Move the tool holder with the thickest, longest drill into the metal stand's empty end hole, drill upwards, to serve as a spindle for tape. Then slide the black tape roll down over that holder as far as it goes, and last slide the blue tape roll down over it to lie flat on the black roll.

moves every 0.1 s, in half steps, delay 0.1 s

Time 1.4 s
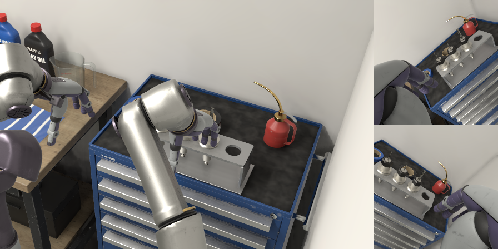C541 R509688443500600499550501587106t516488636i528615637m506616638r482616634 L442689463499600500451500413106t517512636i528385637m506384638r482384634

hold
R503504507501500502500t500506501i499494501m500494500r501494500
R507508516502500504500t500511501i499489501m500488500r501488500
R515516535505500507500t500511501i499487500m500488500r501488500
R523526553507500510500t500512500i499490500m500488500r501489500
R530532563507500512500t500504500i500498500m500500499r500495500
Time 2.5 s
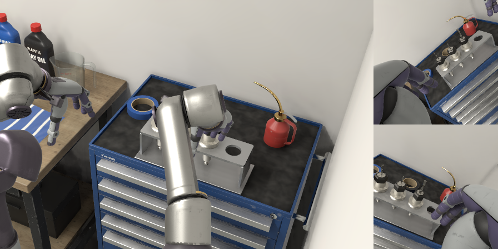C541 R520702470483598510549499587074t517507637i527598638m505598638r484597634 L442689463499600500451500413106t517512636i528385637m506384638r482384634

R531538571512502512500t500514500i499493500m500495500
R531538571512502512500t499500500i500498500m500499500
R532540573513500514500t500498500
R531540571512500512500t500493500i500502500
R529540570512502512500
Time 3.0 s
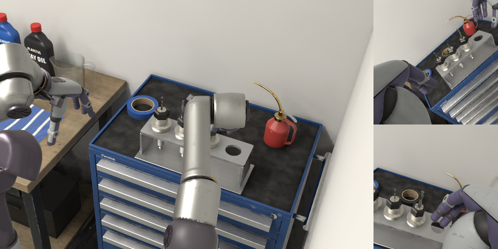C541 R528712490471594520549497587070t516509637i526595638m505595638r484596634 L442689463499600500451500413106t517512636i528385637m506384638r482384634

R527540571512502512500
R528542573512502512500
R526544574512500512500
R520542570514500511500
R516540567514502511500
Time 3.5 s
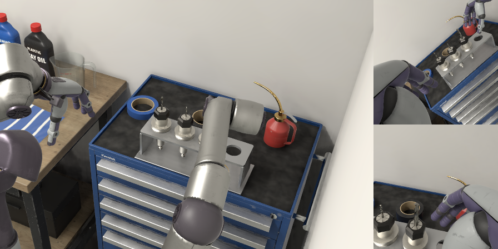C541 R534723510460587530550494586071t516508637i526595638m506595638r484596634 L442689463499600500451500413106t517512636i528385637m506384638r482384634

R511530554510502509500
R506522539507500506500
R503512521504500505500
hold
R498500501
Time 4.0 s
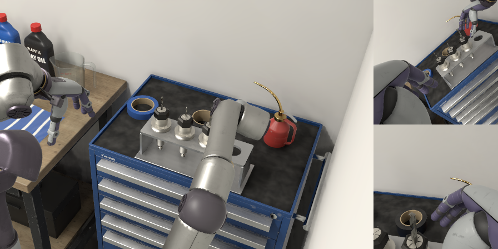C541 R536728519455583534551492586071t516508637i526595638m505595638r484596634 L442689463499600500451500413106t517512636i528385637m505384638r482384634

hold
Rt500501500
R496506502t500505500i500495500m500495500r500495500
R492514506
R482526510t500505500i500495500m500495500r500495500
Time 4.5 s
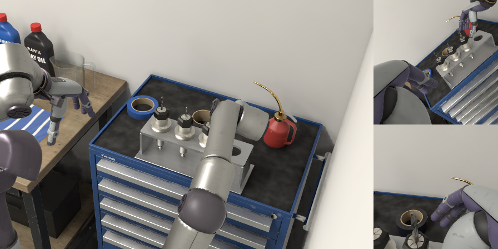C541 R535730519455583535551492586064t516511637i526591638m505592638r484593634 L442689463499600500451500413106t517512636i528385637m506384638r482384634

R476536515t500504500i500495500m500495500r500495500
R476536515t500504500
R481534512t500505500i500497500m500498500
R487526510t501515498i499492499m500496499
R491518508t500502500i500498500m500499500
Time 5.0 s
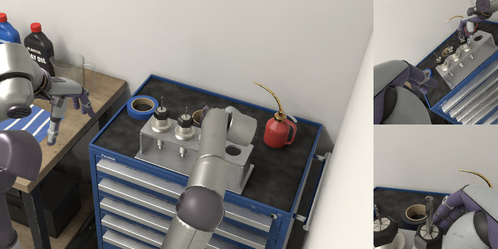C541 R529739523455583534551492586050t517519637i526585638m505587638r485588634 L442689463499600500451500413106t517512636i528385637m505384638r482384634

R493512503t500497500i500501500
Rt499492501i500503501
R500500500t500496500i500502500m500501500
hold
Rt500501500i500498500m500499500r500499500
Rt500507500i499493500m500494500r501494500
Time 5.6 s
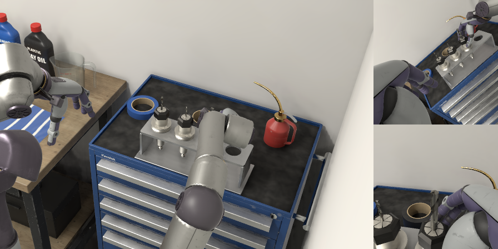C541 R529740524455583535551492586054t517516637i526586638m506587638r485588634 L442689463499600500451500413106t517512636i528385637m506384638r482384634

Rt500512500i499488500m500488500r501488500
Rt500512500i499487500m500488500r501488500
Rt500511500i500500499m500488500r501487500
Rt500506498i499493498m500499499r500496500
Rt502522494i499484496m500495497
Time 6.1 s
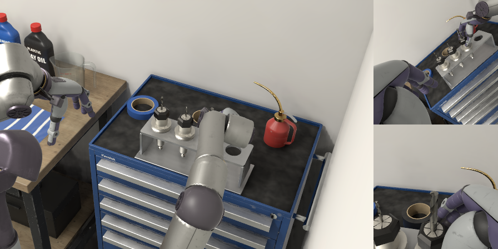C541 R529740524456583535551492586037t517525637i525581638m505577639r486571634 L442689463499600500451500413106t517512636i528385637m505384638r482384634

Rt503536487i498475493m500489495
Rt504538485i498474492m500487495
Rt504538485i498473492m500486495r500498500
hold
R502494499
R502486499
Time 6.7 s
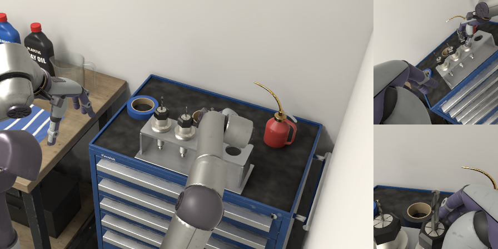C541 R528740524456583534551492586034t517528636i525579638m506577638r486572634 L442689463499600500451500413106t517512636i528385637m506384638r482384634

R502466499
R500442500
R500420500
R502406499
R503408501502500499500
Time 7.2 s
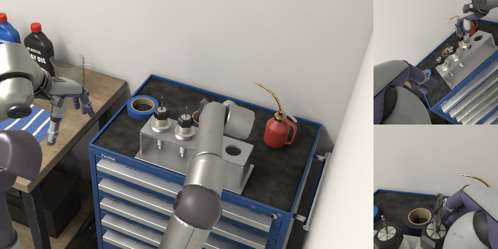C541 R528728524455583534551492586033t514528636i525577638m505577638r486571634 L442689464499600500451500413106t517512636i528385637m506384638r482384634

R501416508504500500500t509538485m500485495
R500442526509500500500
R503464547514500503500
R502488565517502504500
R503506571519502503500
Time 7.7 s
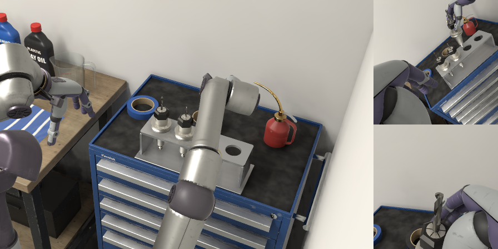C541 R529714530455580539551488585033t515527637i525577638m505577638r486571634 L442689463499600500451500413106t517512636i528385637m506384638r482384634

R503520573519502503500
R503532571519500503500
R502540569517500504500
R500544565516502502500
R500538555514502503500
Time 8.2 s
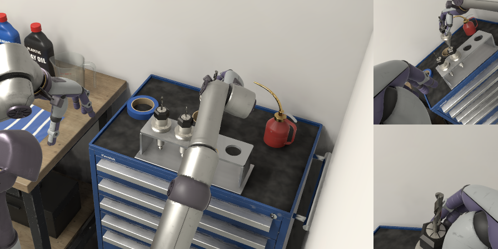C541 R529723552453572551552475582033t516527637i525577638m505576638r486571634 L442689464499600500451500413106t517512636i528385637m506384638r482384634

R502526539510502502500
R503512523507502501500
hold
hold
R499494498
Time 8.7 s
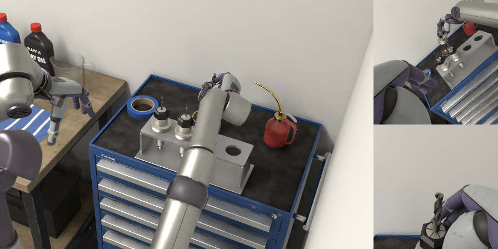C541 R529728560453568556553471580033t516527637i525577638m506576638r486571634 L442689463499600500451500413106t517512636i528385637m506384638r482384634

hold
hold
R500504500t508539484i498476493m500487495
R501516502
R501530506
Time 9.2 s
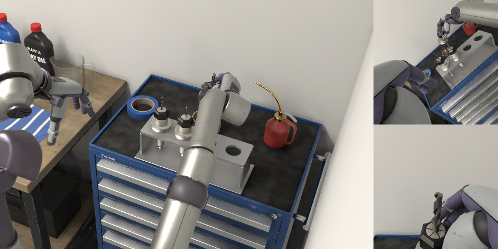C541 R528729560453568556553471580033t516527637i525577638m506576638r486571634 L442689463499600500451500413106t517512636i528385637m505384638r482384634

R498538510
R494542511
R493536510502498499500
R487520506504494498500
R480506504505490496500
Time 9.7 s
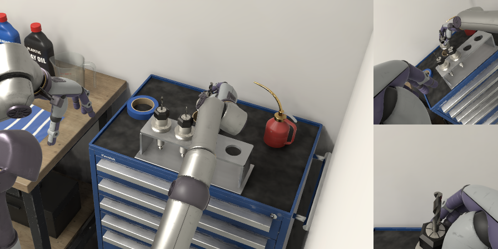C541 R527741563452568556552470580033t517527636i525577638m506576638r486571634 L442689464499600500451500413106t517512636i528385637m505384638r482384634

R473498503505488496500
R467498504505486496500
R461498502507484495500
R458496503507482495500
R454496505507480495500
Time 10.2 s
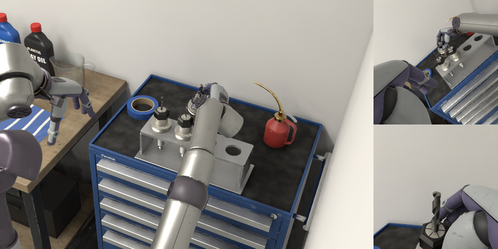C541 R518742564448567553540464585033t517527636i525577638m506576637r486571634 L442689463499600500451500413106t517512636i528385637m505384638r482384634

R454496505508480494500
R459498505508482494500
R465496504507484497500
R477496502504490498500
R487496499502494499500
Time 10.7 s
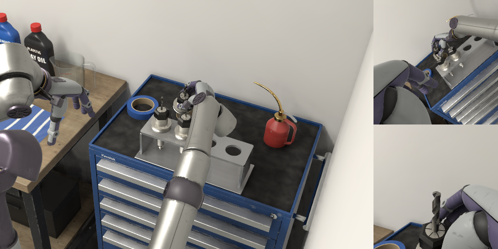C541 R507742565444567548525458587033t518526637i525576638m505576637r486571634 L442689464499600500451500413106t517512636i528385637m505384638r482384634

hold
R500496500
hold
hold
Rt505540484
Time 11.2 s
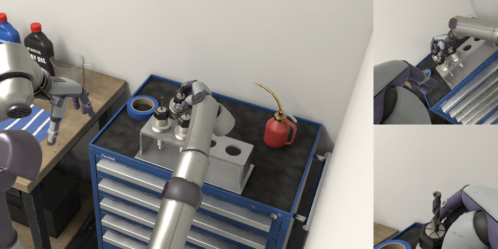C541 R505743566443567547522457588033t518526637i525576638m506575637r486571634 L442689464499600500451500413106t517512636i528385637m505384638r482384634

hold
R505490498
R509484496
R511472491
R513462485
R516448478
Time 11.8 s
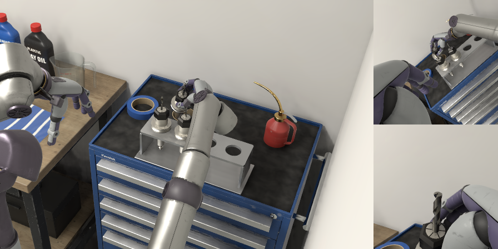C541 R507738564443567547522457588033t517526637i525576638m506575637r486571634 L442689463499600500451500413106t517512636i528385637m505384638r482384634

R518444470
R527442462497504499500
R538448457493508499500
R545448452489510500500
R547450449489510500500t504540484
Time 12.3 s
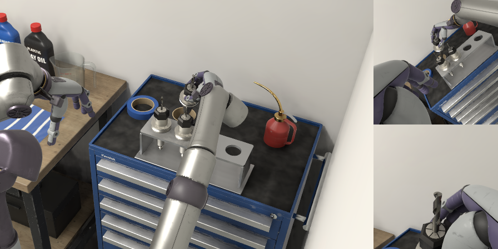C541 R514727555445569547526461588033t517526637i525576638m505576637r486571634 L442689464499600500451500413106t517512636i528385637m506384638r482384634

R548454446489510500500
R550456445489512500500
R548458446489512500500
R548460444487512501500
R549466442487512499500
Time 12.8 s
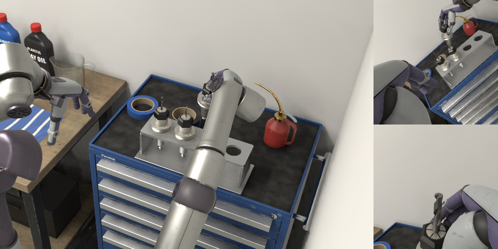C541 R529715539449574544537473589033t516527636i525576638m506576638r486571634 L442689463499600500451500413106t517512636i528385637m505384638r482384634

R550470439487512499500
R547478438485512500500
R545486439485512500500
R544494441485512500500
R543500444485512500500
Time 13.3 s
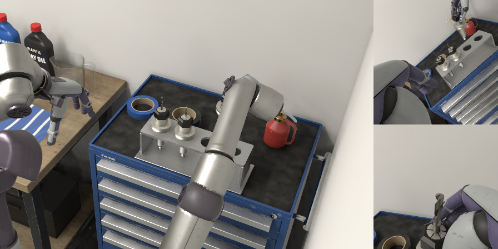C541 R542712523454580539547485587033t515527636i525576638m505576638r486571634 L442689463499600500451500413106t517512636i528385637m505384638r482384634

R534502457487508501500
R518502472491504500500
R510498487t508539485i498478493m500486495
hold
hold
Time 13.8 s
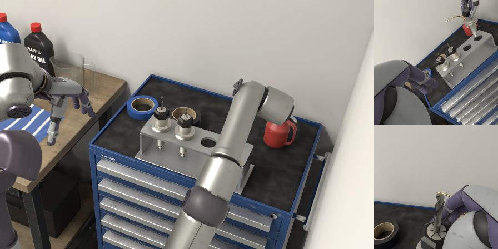C541 R547713517456582535551491586033t515527636i525576638m506576638r486571634 L442689463499600500451500413106t517512636i528385637m506384638r482384634

R499496498500500500500
hold
hold
R499506498497500499500
R499522498497500497500
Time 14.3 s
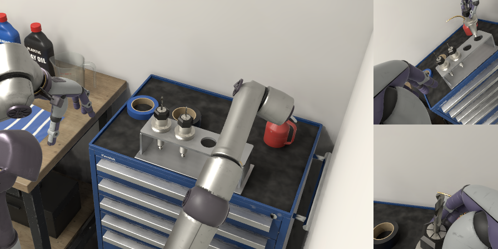C541 R547713517456583535551491586033t516527636i525576638m505576638r486571634 L442689463499600500451500413106t517512636i528385637m506384638r482384634

R499538498495500498500
R501550497495500498500
R501558497
R498560496499500498500
R499558498
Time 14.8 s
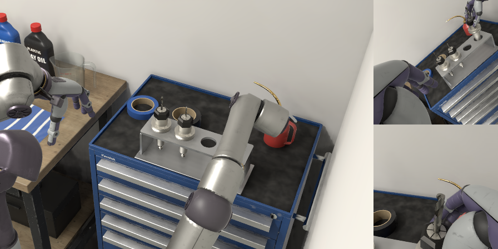C541 R547729516457585531550494586033t516527636i525576638m506576638r486571634 L442689463499600500451500413106t517512636i528385637m506384638r482384634

R502552499
R502536499
R501522497
R501510497
R501504497
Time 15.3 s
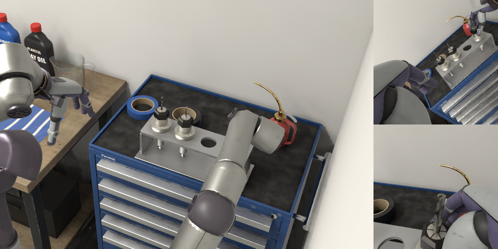C541 R547740516457585532550493586033t516527636i525576638m506576638r486571634 L442689463499600500451500413106t517512636i528385637m505384638r482384634

R500500500
hold
hold
hold
R502494499
hold
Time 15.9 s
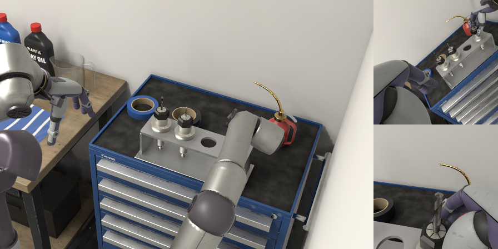C541 R547740516457585531550494586033t516527637i525576638m505576638r486571634 L442689463499600500451500413106t517512636i528385637m506384638r482384634

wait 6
R500500500t505529491i499484496m500490497
Rt501509498i500495499m500497499
Rt500499500i500501500m500501500r500501500
Rt500499500i500501500m500502500r500502500
Rt500499500i500502500m500502500r500503500
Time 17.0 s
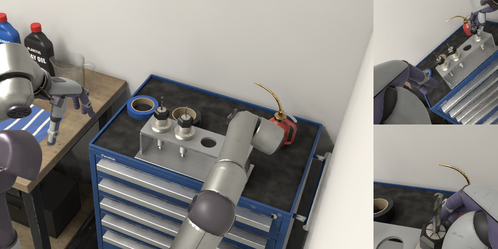C541 R547740516457585532551493586037t517524637i525578638m506577638r486572634 L442689463499600500451500413106t517512636i528385637m505384638r482384634

Rt500499500i500502500m500502500r500503500
Rt500494500i501506500m500506500r499508500
Rt500490500i501509500m500508500r499512500
Rt500493500i501506500m500506500
Rt500498500i500502500m500502500
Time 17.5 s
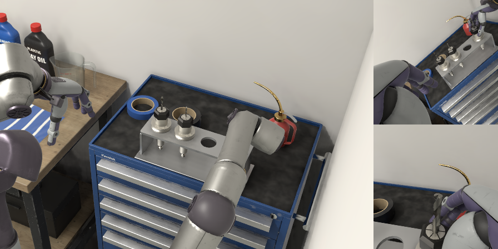C541 R547740516457585532551493586054t516516637i526587638m506586638r485584634 L442689463499600500451500413106t517512636i528385637m506384638r482384634

R500500500i500499500
R503494497
R509482492t500501500
R521462482
R528446479
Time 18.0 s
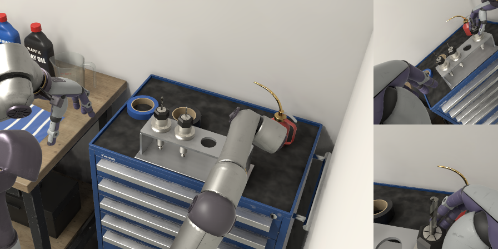C541 R549735514457585532551493586053t516517637i526586638m506586638r485586634 L442689463499600500451500413106t517512636i528385637m505384638r482384634

R526448480
R520458485
R512478493
hold
hold
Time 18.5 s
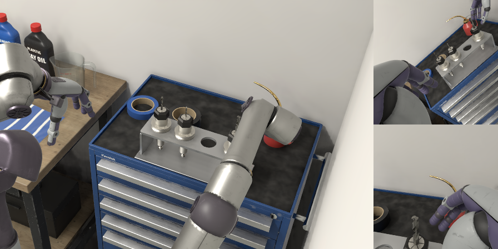C541 R553727511457585532551493586052t516517637i526586638m506586638r485586634 L442689463499600500451500413106t517512636i528385637m505384638r482384634

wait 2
Lm500508501r500502501
Lm500526500r502523502
Lm500556487r505558490
Li500501500m500567464r506575465
Lm500548466r504558456
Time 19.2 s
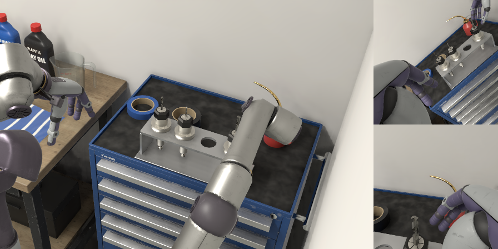C541 R553727511457585531550494586052t516517637i526586638m505586638r485586634 L442689463499600500451500413083t517512636i528385637m505440626r487440625

Lm500521478r502527470
Lm500506490
Lm500504494r500503492
R499498498t500497500i500503500m500503500r500504500 L502502504t500497501i499506501
R501494488498500496500t500492500i501508500m500509500r499509500 L506508519501504497500t500492501i499512501
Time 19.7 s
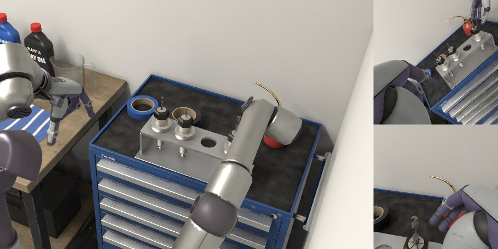C541 R553727511457585531550493586053t516517637i526586638m506586638r485587634 L442689464499600500451500413070t517512636i528388638m506463600r489469590

R504488474497500493500t500486500i501513500m500514500r499514500 L512518538500506496500t500489501i499514501
R507480456497498488500t500483500i502516500m500517500r499516500 L520528561501510493500t500488500i499512500
R508472440495496483500t500482500i502517500m500517500r499515499 L527536578502514490500t500489500i499511500
R505466428493496479500t500484499i501513500m500516500r499516500 L530540587502514490500t500489500i499511500
R506466423491494480500r499511500 L530542589504514489500t500488500i499511500
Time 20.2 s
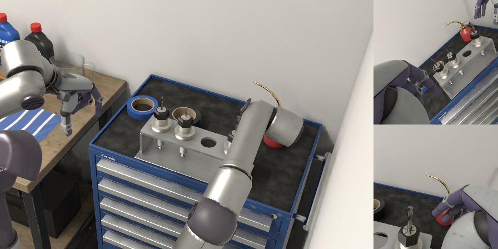C541 R555722500466590528548491587097t516494637i528607639m505608638r483607634 L447696478505600500443503418045t517496637i526406638m506464599r489469588

R505466421491494480500i501506499 L530544589505514487500t500489500i499511500
R503464422492494477500 L529546592505514487500t500490500i499511500
R503464422492496477500t500499500 L529544590505514487500t500490500i500506500
R504468424490496478500 L530544587506514489500t500501500m500500499
R503466422490494478500 L530546587506514489500t500490499i499513497m500501497r500501497
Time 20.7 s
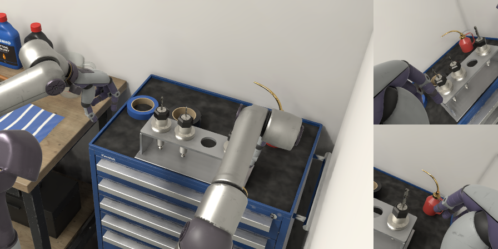C541 R557713478484597520542488590106t516488636i528615637m506615638r482616634 L455708502515599501433511426021t517480637i525421639m505464599r489469588

R501468423493494479500 L530548589507514486500t500499500i500501500m500500499r500500499
R500470426493496479500 L530548587507512486500t500496500m500500501r500500501
R501472432494496481500 L530550587507512486500
R501480452494496487500 L531550585507512486500t500499500r500500501
R500488470497498493500 L528552584509512485500
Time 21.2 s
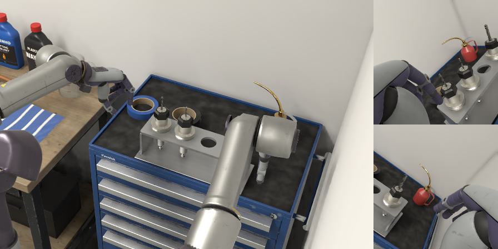C541 R559704457503599514535486592106t516488636i528615637m505615638r482616634 L465723528528596503426524437017t517477637i525422638m505464599r489470588

L530552583509510485500
R501498497 L529552581509510485500
L532558582509510485500
L532558578511510484500
L535558574511510484500
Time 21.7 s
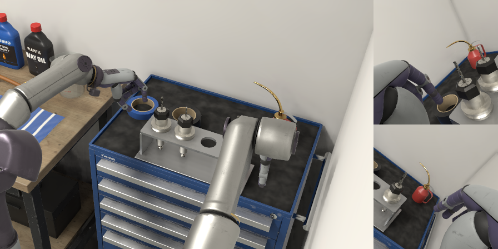C541 R559704456505599513535486593106t516488636i528615637m506615638r482616634 L473738551541591508425539447017t517476637i525422638m506464599r489470588

L537560573511510484500
L540562566511510484500
L541560558510510483500
L536552543507506486500
L526534524507504490500
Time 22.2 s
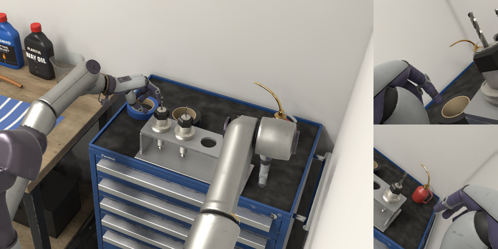C541 R559704456505599513535486593106t516488636i528615637m505615638r482616634 L483752566553584511426552457017t517476637i525422638m506464599r489470588

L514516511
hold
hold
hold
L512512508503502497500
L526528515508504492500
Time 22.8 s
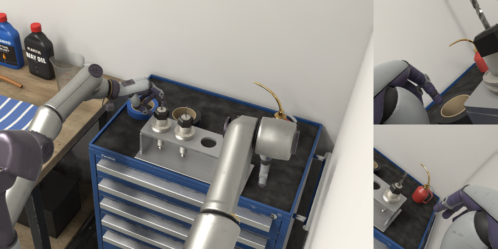C541 R559704456504599513535486593106t516488636i528615637m505615638r482616634 L486755569556582512427555459017t517476637i525422638m505464599r489470588

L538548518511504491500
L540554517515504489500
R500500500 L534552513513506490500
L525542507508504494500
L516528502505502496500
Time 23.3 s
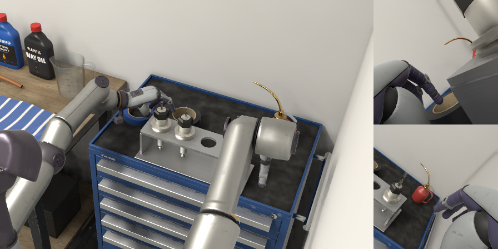C541 R559704456505599513535486593106t516488636i528615637m506615638r482616634 L495767573563575518431565469017t517476637i525422638m505464599r489470588

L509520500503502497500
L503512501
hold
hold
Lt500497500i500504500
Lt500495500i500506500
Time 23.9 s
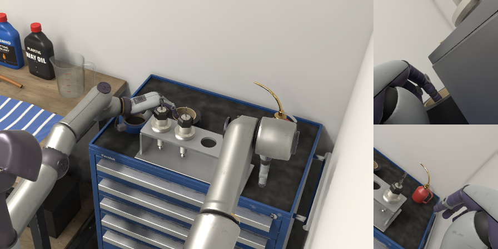C541 R559704456504599513535486593106t516488636i528615637m505615638r482616634 L497771573565574518432567471017t517476637i525422638m506464599r489470588

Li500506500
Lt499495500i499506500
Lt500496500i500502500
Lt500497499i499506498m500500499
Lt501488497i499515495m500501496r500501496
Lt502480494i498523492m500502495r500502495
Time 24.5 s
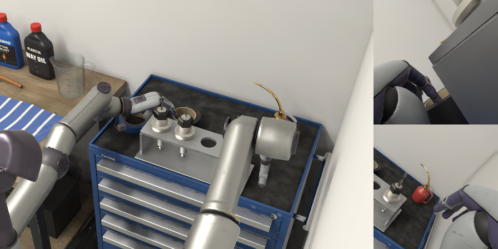C541 R559704456504599513535486593106t516488636i528615637m505615638r482616634 L497771573565574518432567471008t517471637i524428638m506464598r489470588

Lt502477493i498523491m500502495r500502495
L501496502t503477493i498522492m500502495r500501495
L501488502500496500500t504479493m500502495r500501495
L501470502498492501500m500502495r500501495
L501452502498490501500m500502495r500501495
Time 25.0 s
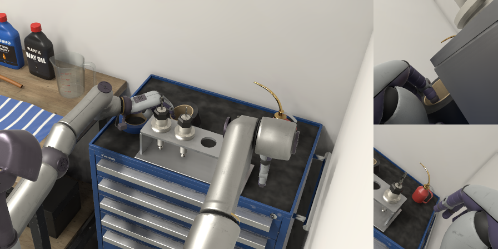C541 R559704456504599513535486593106t516488636i528615637m505615638r482616634 L497769573564575519432566469000t514465635i524437637m505467591r489472580

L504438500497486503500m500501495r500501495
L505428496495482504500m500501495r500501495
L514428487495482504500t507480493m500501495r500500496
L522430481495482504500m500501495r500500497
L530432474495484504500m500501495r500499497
